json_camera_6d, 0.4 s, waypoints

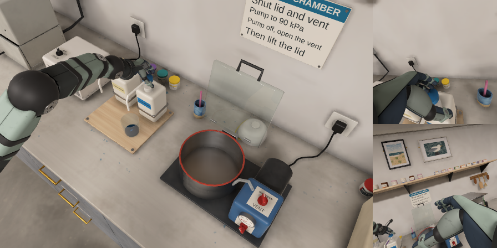R -133 218 369, -16 -57 80, 94 -33 -5, 81, tips 13 -10 103, 18 89 104, 3 90 105, -11 90 102. L -125 -165 1006, 51 48 71, 8 80 -59, 59, tips 13 -4 105, 18 -75 105, 3 -75 105, -12 -75 103. Camera 936, 2 -61 -79
{"right": {"position": [-0.133, 0.218, 0.369], "rotation": [-0.295, -0.750, -0.592, 0.942, -0.333, -0.048], "gripper": 0.081, "thumb": [0.013, -0.010, 0.103], "index": [0.018, 0.089, 0.104], "middle": [0.003, 0.090, 0.105], "ring": [-0.011, 0.090, 0.102]}, "left": {"position": [-0.125, -0.165, 1.006], "rotation": [0.855, -0.359, -0.375, 0.078, 0.803, -0.591], "gripper": 0.059, "thumb": [0.013, -0.004, 0.105], "index": [0.018, -0.075, 0.105], "middle": [0.003, -0.075, 0.105], "ring": [-0.012, -0.075, 0.103]}}

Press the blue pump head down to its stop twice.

{"right": {"position": [-0.134, 0.216, 0.370], "rotation": [-0.298, -0.749, -0.592, 0.941, -0.335, -0.049], "gripper": 0.081, "thumb": [0.013, -0.010, 0.103], "index": [0.018, 0.089, 0.104], "middle": [0.003, 0.090, 0.105], "ring": [-0.011, 0.090, 0.102]}, "left": {"position": [-0.164, -0.171, 0.960], "rotation": [0.850, -0.370, -0.375, 0.080, 0.794, -0.602], "gripper": 0.081, "thumb": [0.012, 0.015, 0.102], "index": [0.018, -0.093, 0.102], "middle": [0.003, -0.094, 0.104], "ring": [-0.011, -0.096, 0.100]}}
